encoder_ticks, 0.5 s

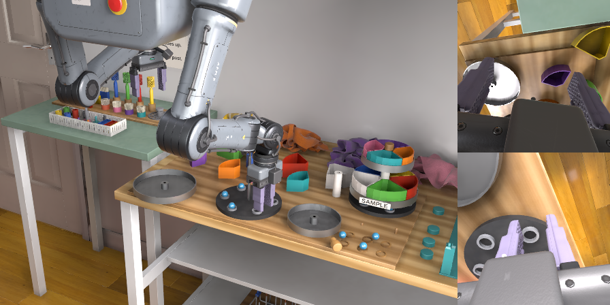R joints -29 -5 -1 106 22 -76 82, 240 -246 68, -1 0 -100, -96 26 1, 31. L joints 4 0 3 108 -1 -112 69, 439 266 257, 0 0 -100, 95 -32 0, 94. Torso joints 756. Base. Camera -1008 -799 830, 81 43 -41, 47 -88 1
1715,1986,2042,3257,2298,1180,2978,31,2090,2045,2086,3275,2034,776,2836,94,756,0,0,2048

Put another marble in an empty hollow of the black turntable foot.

1802,1908,2387,3223,2012,1157,2924,31,2090,2046,2086,3274,2034,778,2837,94,757,0,0,2048
